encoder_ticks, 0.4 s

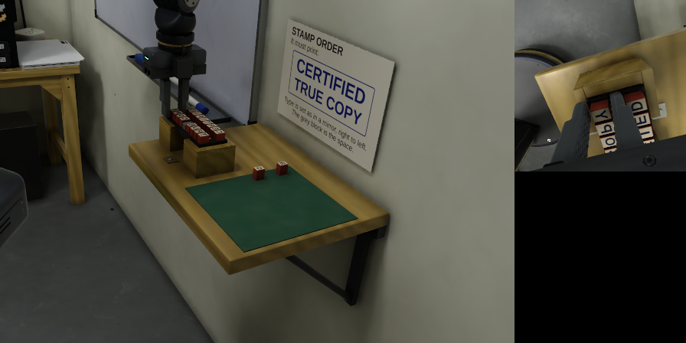R joints 31 45 83 0 52 -68, 472 -250 907, 0 0 -100, 61 -80 0, 23. Torso joints 528. Base. Camera -500 -464 1304, 88 3 -47, 9 -99 9
2403,2560,2995,2045,2639,1271,23,528,0,0,2048

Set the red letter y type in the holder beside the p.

2402,2503,3006,2045,2685,1272,62,528,0,0,2048
